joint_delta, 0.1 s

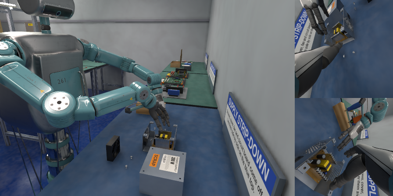R joints 63 10 -61 71 59 -52 -53, 590 38 118, 50 1 -87, -1 100 0, 96, tips 15 -12 123, 21 106 124, 4 106 125. L joints 65 45 -76 86 69 -54 -18, 533 235 52, 3 24 -97, -57 80 18, 28, tips 55 -104 74, 27 -143 97, 4 -151 105. Torso joints 373. Base. Camera 713 -690 500, -25 91 -33, 96 27 2

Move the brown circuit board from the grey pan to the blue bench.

R490497497486500514488499t500507501i500496501m500497500 L495485497494485506512499t500500500i500500500m500498497
